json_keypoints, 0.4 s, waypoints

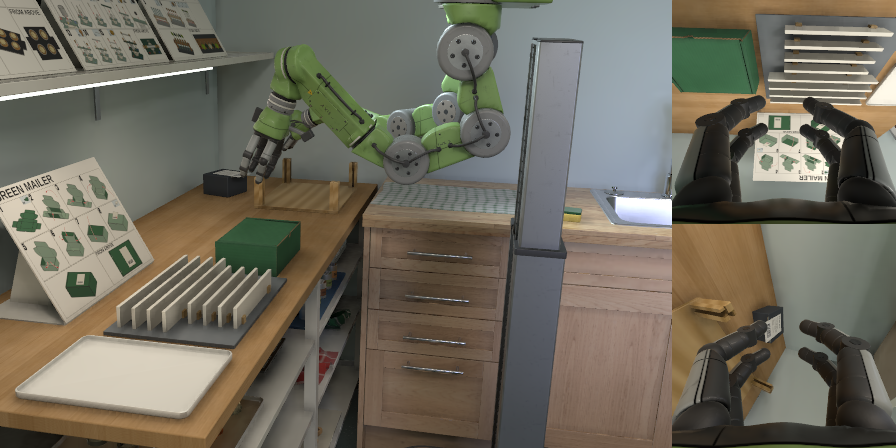R 698 -524 1118, 86 -25 -45, 43 -12 89, 35, tips 19 -26 147, 18 25 147, -18 25 146, -18 -25 147. L 512 226 1160, 36 -1 -93, 0 100 -1, 41, tips 18 28 146, 18 -29 147, -18 -28 147, -18 28 146. Base. Camera 35 1735 1477, 18 -95 -27, -98 -20 2
{"right": {"points": [595.5, -493.6, 1172.4, 686.3, -520.6, 1093.7, 710.2, -527.3, 1143.0], "thumb": [18.7, -25.8, 146.9], "index": [18.4, 25.3, 146.6], "middle": [-18.4, 25.2, 146.5], "ring": [-18.4, -25.5, 146.8]}, "left": {"points": [469.3, 227.1, 1271.6, 512.4, 256.5, 1159.3, 512.3, 195.6, 1159.9], "thumb": [18.2, 28.3, 146.4], "index": [18.4, -28.6, 147.1], "middle": [-18.4, -27.6, 146.8], "ring": [-18.4, 27.9, 146.4]}, "base": [0.0, 0.0, 0.000]}

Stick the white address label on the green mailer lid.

{"right": {"points": [602.0, -501.9, 1164.7, 692.4, -528.3, 1085.5, 716.5, -535.3, 1134.3], "index": [18.4, 25.1, 146.6], "middle": [-18.4, 25.1, 146.4]}, "left": {"points": [476.4, 218.0, 1270.3, 519.0, 248.3, 1158.1, 518.9, 187.2, 1158.2], "thumb": [18.3, 28.6, 146.5], "index": [18.4, -27.9, 146.6], "middle": [-18.4, -27.8, 146.9]}, "base": [54.3, -74.7, -0.003]}
